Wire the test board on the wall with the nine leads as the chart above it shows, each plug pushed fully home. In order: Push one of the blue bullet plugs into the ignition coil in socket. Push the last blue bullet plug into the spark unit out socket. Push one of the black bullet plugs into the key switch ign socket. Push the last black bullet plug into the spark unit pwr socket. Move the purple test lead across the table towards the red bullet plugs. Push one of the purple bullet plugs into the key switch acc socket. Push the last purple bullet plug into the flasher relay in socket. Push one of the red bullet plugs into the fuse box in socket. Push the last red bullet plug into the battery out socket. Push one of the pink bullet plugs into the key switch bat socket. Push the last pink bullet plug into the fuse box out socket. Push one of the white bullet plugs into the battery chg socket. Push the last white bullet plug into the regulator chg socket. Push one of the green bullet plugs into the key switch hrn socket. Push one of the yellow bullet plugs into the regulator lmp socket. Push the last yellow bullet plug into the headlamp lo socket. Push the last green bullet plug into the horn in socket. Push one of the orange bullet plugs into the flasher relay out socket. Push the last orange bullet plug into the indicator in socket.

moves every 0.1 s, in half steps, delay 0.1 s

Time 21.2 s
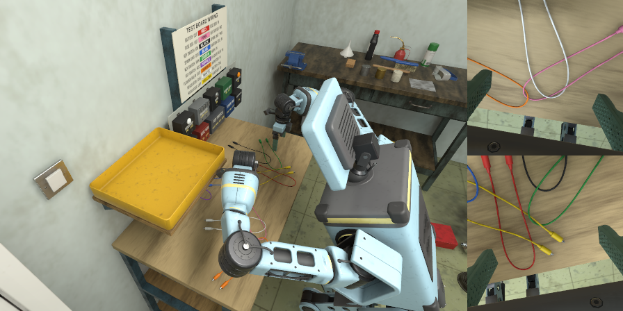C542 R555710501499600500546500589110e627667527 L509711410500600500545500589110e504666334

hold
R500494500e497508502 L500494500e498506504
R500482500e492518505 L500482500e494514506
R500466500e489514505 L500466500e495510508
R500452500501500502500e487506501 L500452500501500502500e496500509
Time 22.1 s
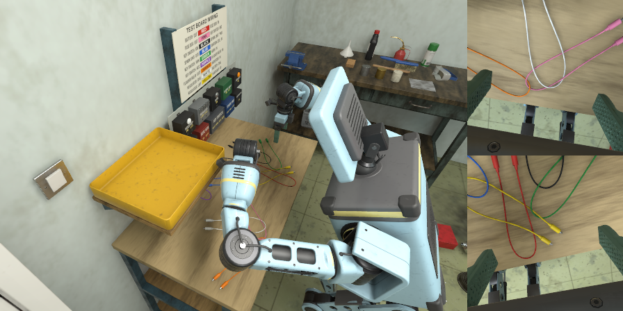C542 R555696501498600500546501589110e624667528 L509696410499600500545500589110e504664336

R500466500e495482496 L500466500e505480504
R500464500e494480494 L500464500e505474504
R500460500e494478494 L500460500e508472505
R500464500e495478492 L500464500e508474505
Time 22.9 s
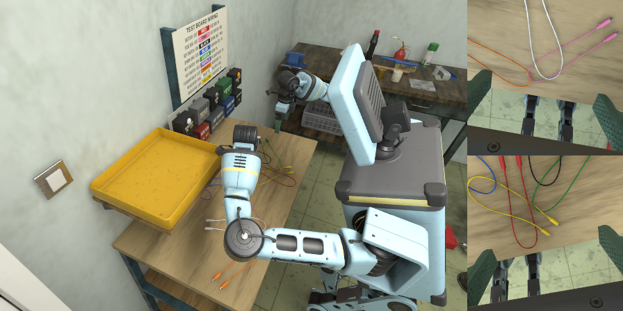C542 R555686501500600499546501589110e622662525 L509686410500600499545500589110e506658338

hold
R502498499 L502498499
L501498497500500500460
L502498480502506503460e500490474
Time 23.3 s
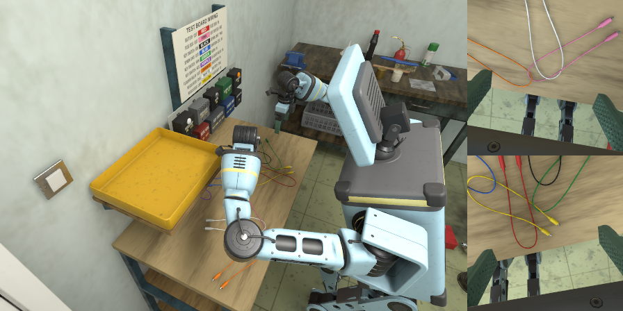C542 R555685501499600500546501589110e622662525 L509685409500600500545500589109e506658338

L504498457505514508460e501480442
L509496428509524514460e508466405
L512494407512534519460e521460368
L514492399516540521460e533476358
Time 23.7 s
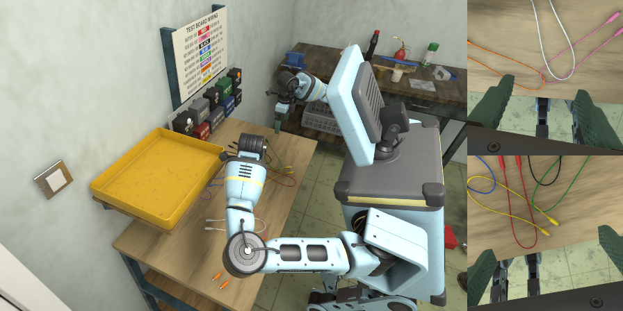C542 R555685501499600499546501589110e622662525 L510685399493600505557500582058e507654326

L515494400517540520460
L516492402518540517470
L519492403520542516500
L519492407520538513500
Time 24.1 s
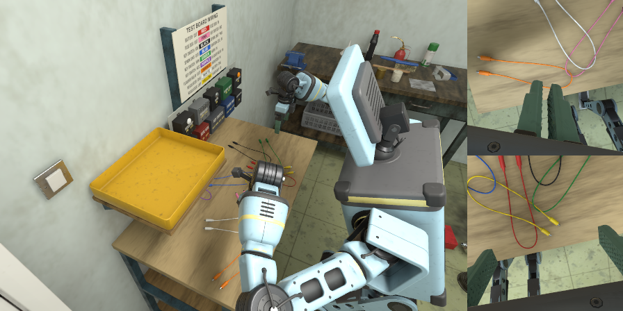C542 R555685501499600499546501589110e622662525 L513683377482596522579500562004e515653296

L521492413519534512500
L517494430514528508500
L513496449510520505500
L506498472
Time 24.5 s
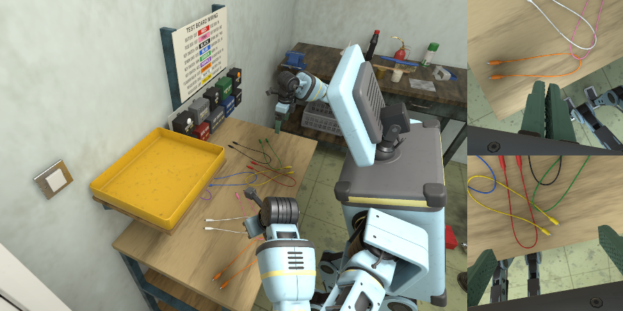C542 R555685500499600500546501589110e622662525 L517682360482591539591500542003e536658269

hold
L499500498500500500500
hold
hold
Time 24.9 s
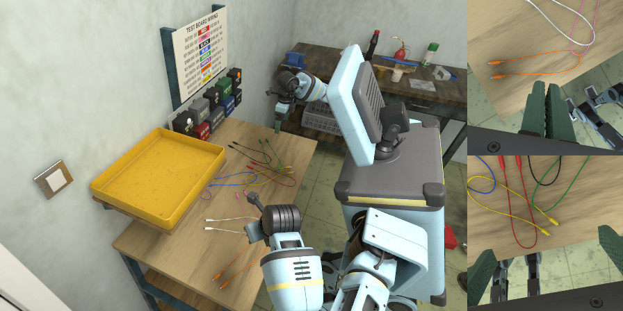C542 R555685501499600500546501589110e622662525 L518682358482590541592500539003e542659265

hold
R499500498
R496502493497502499500
R492504484494504502500
R488506477488508503500e497500499
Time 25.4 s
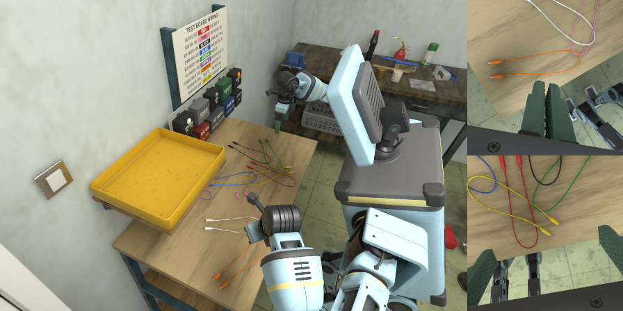C542 R555685500499600499547501588110e621662525 L518682358483590540592500539003e542659265

R484506467483510503500e497498499
R482504460479514504500e493500497
R477504448474516504500e493504497
R474504441470520505500e491504496 L500500500
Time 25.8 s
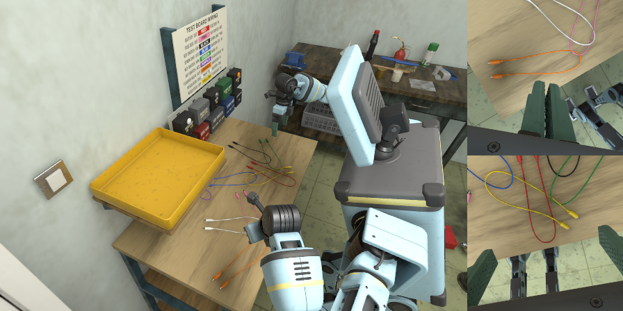C542 R551686493496599488553512584110e620662525 L518682358482590540592500539003e542659265

R472502433465524501500e494506499
R470494427460528500500e491504496
R467488422455532496500e491506496
R466480417450536492500e491506496
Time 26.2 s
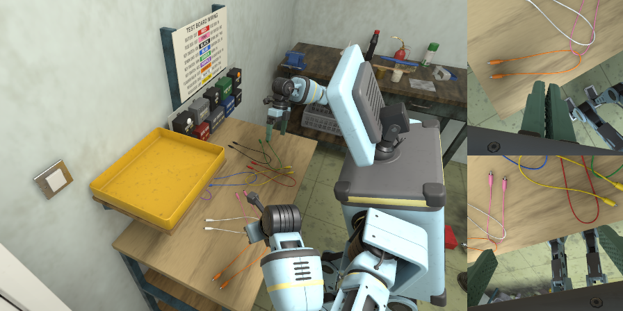C542 R545686477490591461568535564110e617663524 L518682358482590540592500539003e542659265

R464474416446538487500e484508494
R461464416442542483500e487508494
R458456418437544476500e487508494
R455448425435546468500e487510494
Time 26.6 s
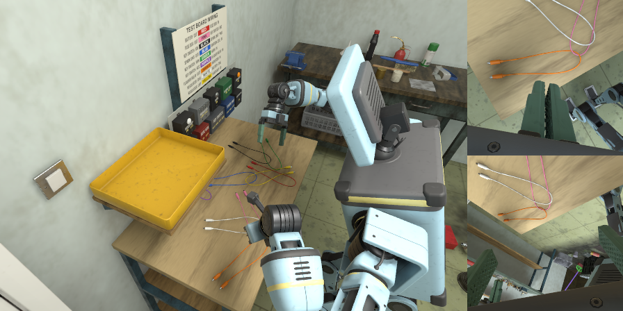C542 R538681461484574434584545530110e615664523 L518682358482590540592500539003e542659265

R448440433430548461500e487510494
R443434444426548454500e486512492
R437434457425548448500e483512492
R429434474423546442500e482512490
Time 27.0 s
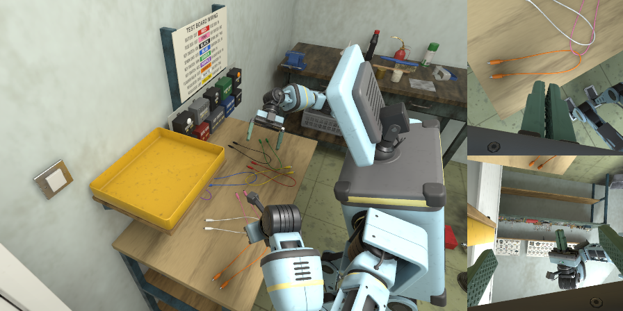C542 R525666446471535411596514475110e611667521 L518682358482590540592500539003e542659265

R424440489420544437500e486508492
R421442503416544435500e486508492
R418452516417542432500e486508492
R417460526417538432500e485504491
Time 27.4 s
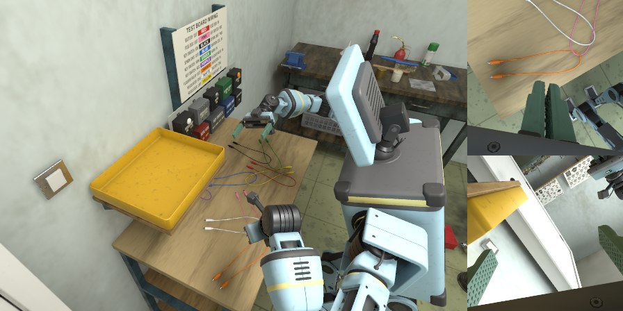C542 R511655444453503412579458456110e608668520 L518682358483590540592500539003e542659265

R420472534418536434500e485498491
R424486541419536433500
R431502544422534433500
R436516545423534435500
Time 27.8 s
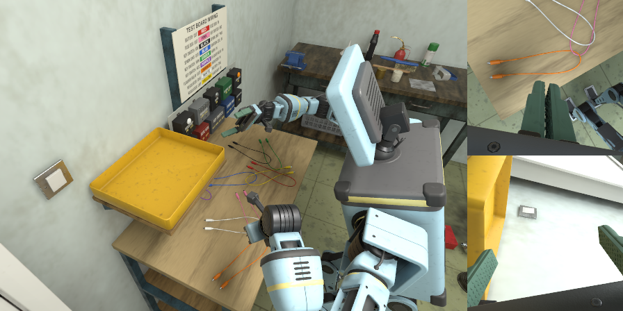C542 R492649452424485436528405490110e604667517 L518682358482590540592500539003e542659265

R443536545428534434500
R454550543431534435500
R465564539434534437500
R476576534439534437500
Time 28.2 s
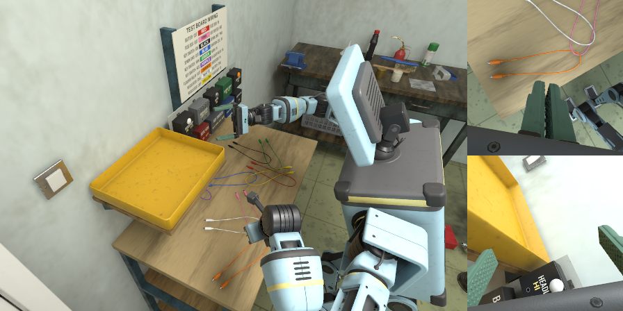C542 R481658462407499463485410541110e601664516 L518682358482590540592500539003e542659265

R489580531444534438500
R500582526449534442500
R512586519456534445500
R520582513460534447500e491496494
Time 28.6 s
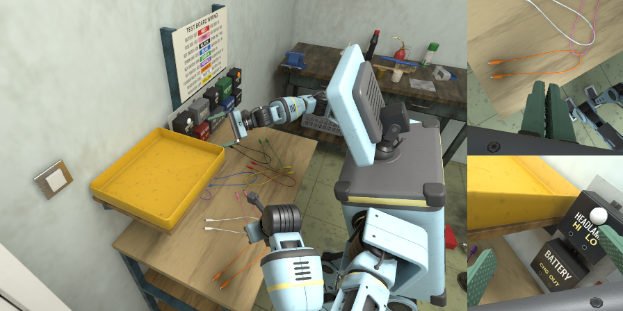C542 R479675468406529481468446578110e599662514 L518682358482590540592500539003e542659265

R527576509465532451500e491490494
R529568505469530455500e491488494
R534562502473526458500e491490494
R536556501478524462500e495492496
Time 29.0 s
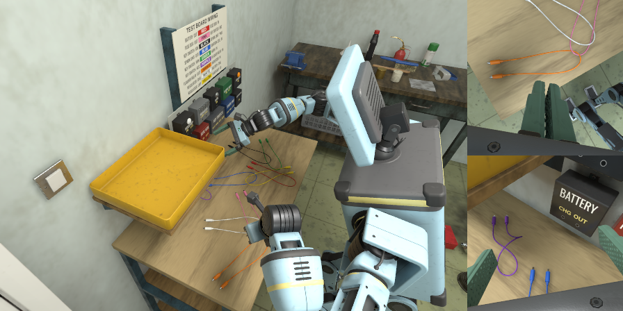C542 R485691469418557491475479594110e597661513 L518682358483590540592500539003e542659265

R534546502484522467500e494492494
R532538501486518471500e495494496
R528530499489516476500e495494496
R522524498493512481500e495496496
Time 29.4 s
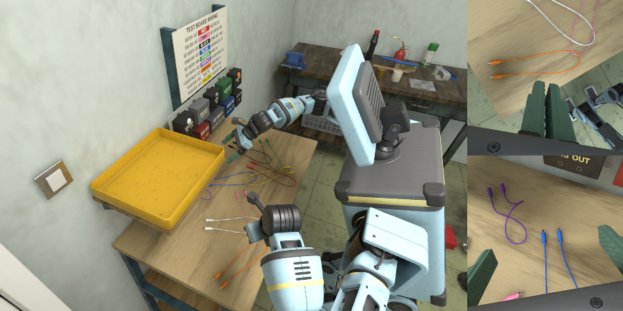C542 R492700469431572494485494599110e597660512 L518682358482590540592500539003e542659265

R517514497494508487500e499496498
R512510500497504492500
hold
hold
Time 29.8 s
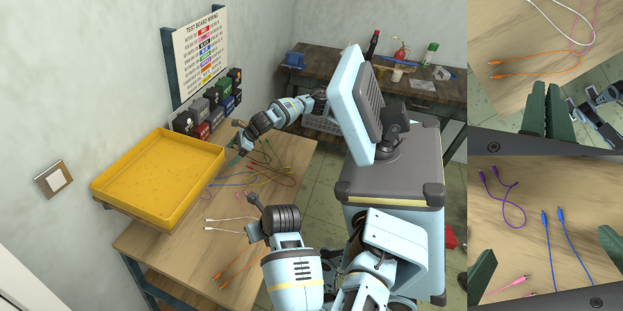C542 R496704469439579495492500600110e596659512 L518682358482590540592500539003e542659265

R500500500500500500500
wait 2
B507500500
B521499500
B535498500
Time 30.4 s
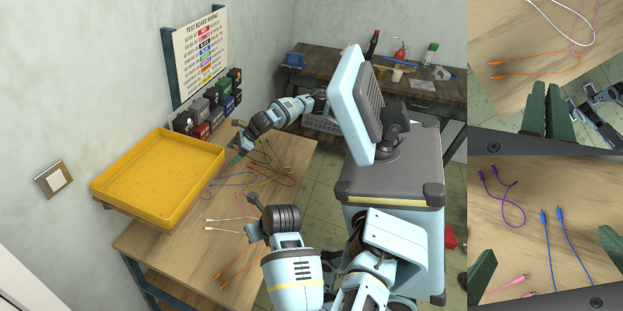C542 R494703470438578495492499600110e593659514 L516681359482590541592501539003e539659267

B541497500
B536497500
B521498500
hold
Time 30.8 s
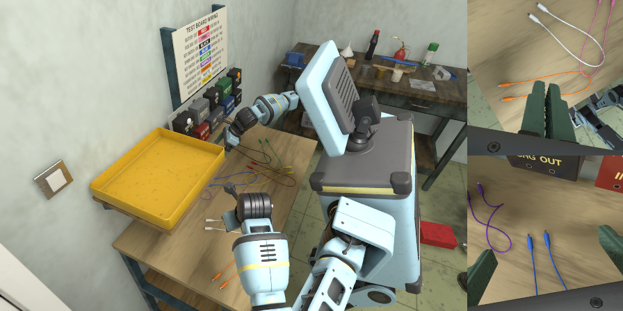C542 R480705479439579495492500600110e582659520 L501682368483590540592500539003e528659273

hold
hold
R497502502
hold
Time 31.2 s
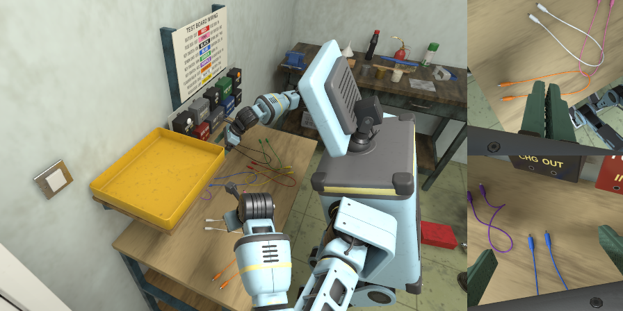C542 R481703478439579495492500600110e581659521 L503682367482590540592500539003e527659274

hold
hold
R503520498
R502546496
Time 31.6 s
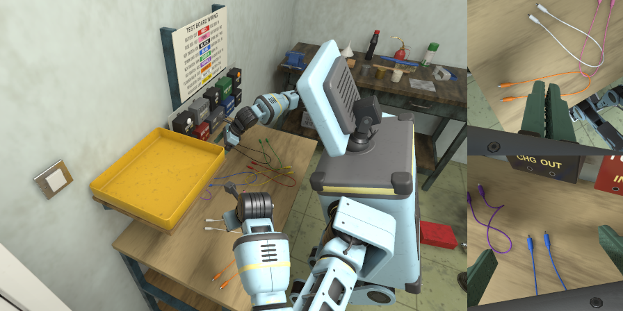C542 R481705478438579495492500600110e581660521 L503682367482590540592500539003e527659274

R504572495
R505586492500498500460
R502596492500498500460e496546493
R496594493498498501460e494546490
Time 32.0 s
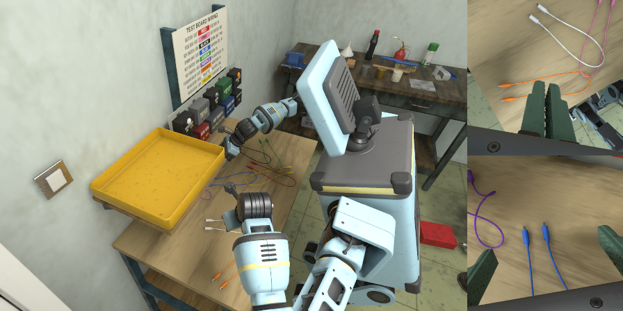C542 R482723476439579495491500600094e580669520 L503682367482590540592500539003e527659274

R490574495498498501460e490536488
R489552498500500500460
R490522499501500502465
hold
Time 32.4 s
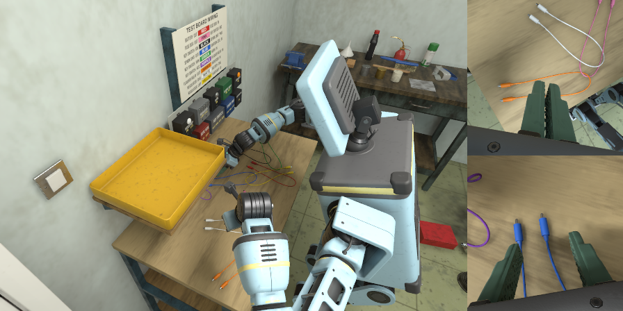C542 R480734476439579494490500600044e579674518 L503682367482590540592500539003e527659274

hold
R500500500
R497502499500500500494
R491514496
